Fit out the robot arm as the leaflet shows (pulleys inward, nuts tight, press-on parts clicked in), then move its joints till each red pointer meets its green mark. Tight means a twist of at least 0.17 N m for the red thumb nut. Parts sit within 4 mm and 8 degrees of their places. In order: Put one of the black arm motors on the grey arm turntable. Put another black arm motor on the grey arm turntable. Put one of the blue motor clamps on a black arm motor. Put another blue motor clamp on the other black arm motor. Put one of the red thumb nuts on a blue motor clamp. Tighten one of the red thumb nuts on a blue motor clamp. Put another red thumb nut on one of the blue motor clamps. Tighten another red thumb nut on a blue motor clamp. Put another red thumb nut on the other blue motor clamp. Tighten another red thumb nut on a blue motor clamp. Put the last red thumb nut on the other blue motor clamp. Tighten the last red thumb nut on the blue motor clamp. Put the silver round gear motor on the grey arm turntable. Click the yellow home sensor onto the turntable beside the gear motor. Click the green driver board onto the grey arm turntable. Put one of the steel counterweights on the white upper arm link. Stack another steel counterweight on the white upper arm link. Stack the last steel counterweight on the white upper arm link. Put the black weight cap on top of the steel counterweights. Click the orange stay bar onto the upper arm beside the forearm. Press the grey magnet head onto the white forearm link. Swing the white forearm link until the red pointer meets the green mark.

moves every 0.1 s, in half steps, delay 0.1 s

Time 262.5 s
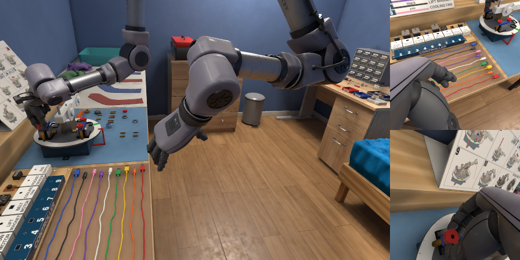C527 R360603450507600503418504556017t512530624i522563625m505560625r488543556l472540551e446541477 L494571374522581555594468509096t515512623i526395624m505394625r484394622l460398603e575523392

R497498497513610501500t503510498i500496499m500497499
R497498497512604502500t502507498i500497499m500498499l500499500
R495498498512592502500t501501500i500499500m500499500r500500499l500500499
R496498500509570500500t501499500i500501500m500500499
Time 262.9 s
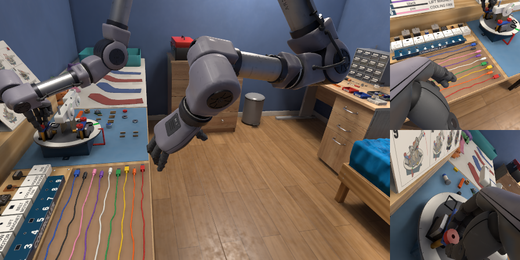C527 R360603449509599505492495600016t511530624i522563625m505561625r488542557l472540552e429537461 L494571374522581555594468509096t515512623i526395624m505394625r484394622l460398603e575523392

R496496500506538499500t501498500m500501500
Ri500501500
Rt501499500i500502500m500501500
Rt501496500i500504500m500503499
